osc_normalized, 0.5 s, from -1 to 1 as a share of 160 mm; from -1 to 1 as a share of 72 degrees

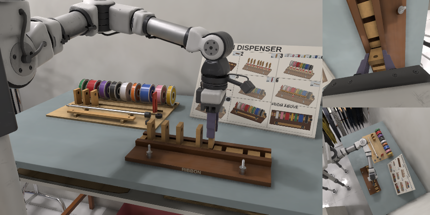R 594 -302 78, 1 0 -100, -99 -13 -1, 35. Base. Camera -62 -500 383, 83 45 -33, 47 -88 -2

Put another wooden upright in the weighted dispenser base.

[-0.001, 0.002, -0.075, 0.000, 0.000, 0.000, 0.46, 0.000, 0.000, 0.000]
